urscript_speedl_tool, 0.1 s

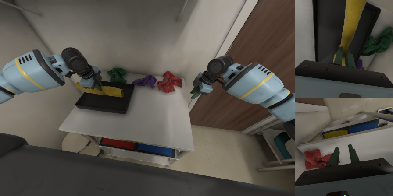R 269 427 389, -15 98 11, -17 8 -98, 29. L -277 398 421, 4 96 27, 15 -27 95, 10. Base. Head 8 50. Camera 517, 0 76 65, 100 0 0

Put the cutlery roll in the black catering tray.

speedl(in_tool([0.000, 0.000, 0.000, 0.00, 0.00, 0.00]), a=5) # right
rq_move(187) # right
speedl(in_tool([-0.001, 0.000, 0.053, -0.07, -0.07, 0.00]), a=5) # left
rq_move(236) # left
set_base([0.000, 0.000, 0.00])
set_head([0.00, 0.00])
